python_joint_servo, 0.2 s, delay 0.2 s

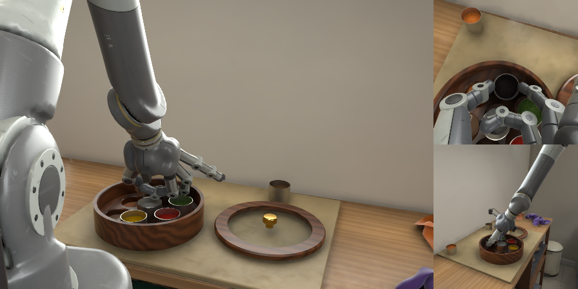R joints -4 35 -4 119 -3 -7 96, 669 2 65, 53 -2 -85, 3 -100 4, 46, tips 0 -34 176, 30 126 155, 0 35 178, -30 -25 119. Torso joints 755. Base. Camera -248 -234 498, 94 12 -33, 14 -99 3
arm.servo_j([-0.076, 0.610, -0.071, 2.079, -0.053, -0.124, 1.680])
arm.gripper.move(0.046)
arm.move_thumb(0.000, -0.034, 0.176)
arm.move_index(0.030, 0.126, 0.155)
arm.move_middle(0.000, 0.035, 0.178)
arm.move_ring(-0.030, -0.025, 0.119)
torso.move(0.755)
base.move(0.000, 0.000, 0.000)

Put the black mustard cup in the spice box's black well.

arm.servo_j([-0.076, 0.611, -0.070, 2.079, -0.053, -0.124, 1.680])
arm.gripper.move(0.077)
arm.move_thumb(0.000, -0.055, 0.175)
arm.move_index(0.030, 0.126, 0.156)
arm.move_middle(0.000, 0.044, 0.178)
